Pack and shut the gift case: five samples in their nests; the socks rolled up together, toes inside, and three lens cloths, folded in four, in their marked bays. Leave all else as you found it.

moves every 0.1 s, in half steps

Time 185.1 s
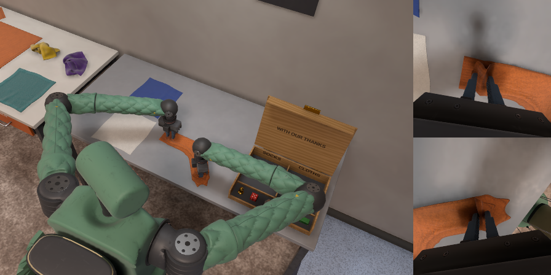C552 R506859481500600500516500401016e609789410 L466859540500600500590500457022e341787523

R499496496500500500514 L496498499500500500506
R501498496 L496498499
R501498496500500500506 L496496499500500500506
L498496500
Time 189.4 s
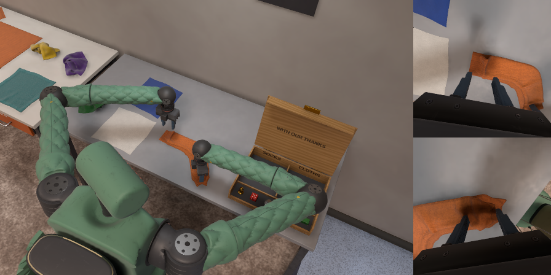C552 R506859480499600504516504401060e610789409 L464839541500600500590500457045e339778523

R500512498
R502508498
R500504498
hold
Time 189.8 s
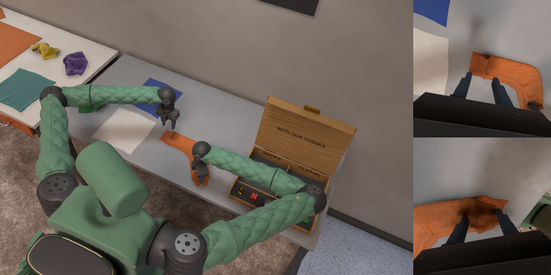C552 R506861480499600504516504401060e610790409 L464839541500600500590500457045e339778523

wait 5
R502502498500500500495
hold
R499502496500500500494
hold
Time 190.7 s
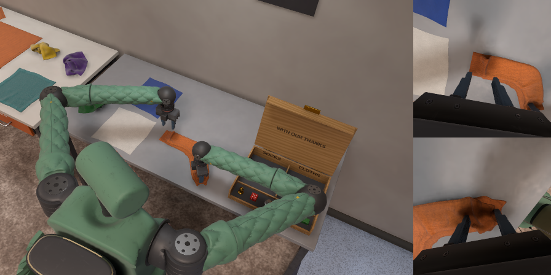C552 R506861480499600504516504401054e610790408 L464839541500600500590500457045e339778523

R501502496498500500494
hold
R502502498498500498494
hold
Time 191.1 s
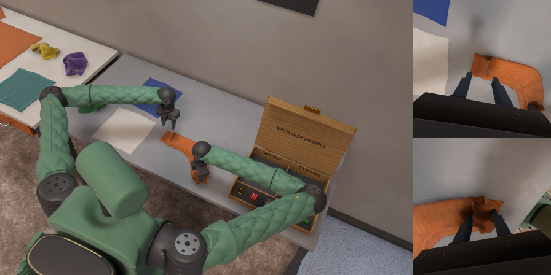C552 R506861480499600503516503401042e610790409 L464839541500600500590500457045e339778523

R499502496500500500494
R501502496500500500500
R501504496498500500495
hold
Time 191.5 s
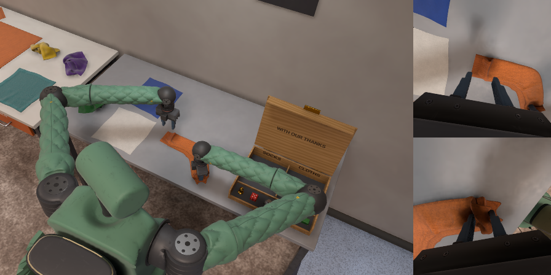C552 R506861480499600503516504401032e610790409 L464839541500600500590500457045e339778523

R499502496498500498495
hold
R501504496498500500495
hold
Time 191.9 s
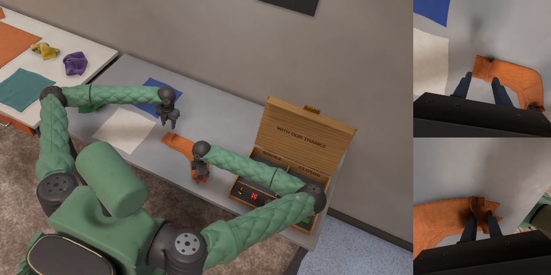C552 R506861480499600503516503401023e610790409 L464839541500600500590500457045e339778523

R501504496498500500495
hold
R499504496498500498495
hold
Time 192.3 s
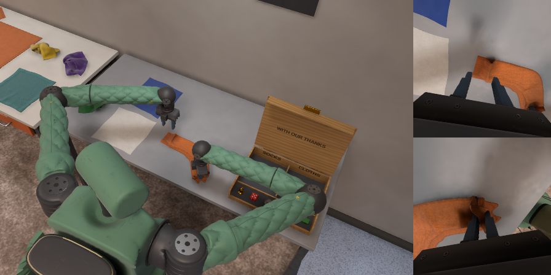C552 R506861480499600503516503401014e610790409 L464839541500600500590500457045e339778523

R501504496498500498496
hold
R499506496500500500497
hold
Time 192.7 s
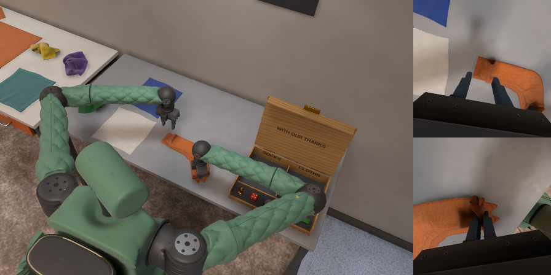C552 R506861480500600503516503401008e610790409 L464839541500600500590500457045e339778523

R501506496498500500497
hold
hold
hold
hold
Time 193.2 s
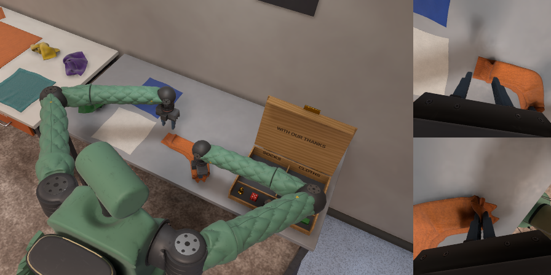C552 R506861480499600502516502401006e610790409 L464839541500600500590500457045e339778523

L503498493500498498500
L504498489496496499500
L505498483493494497500
L506498480491492496500e509504502
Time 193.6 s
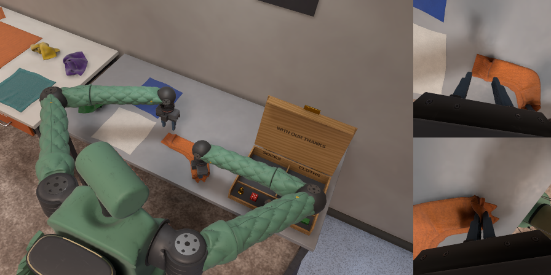C552 R506861480499600502516502401006e610790409 L464839538502600496591497460045e339778523

L507498474489488496500e509504502
L510496469485486495500e509506502
L513496465482484493500e504508501
L515496462480482494500e504508501
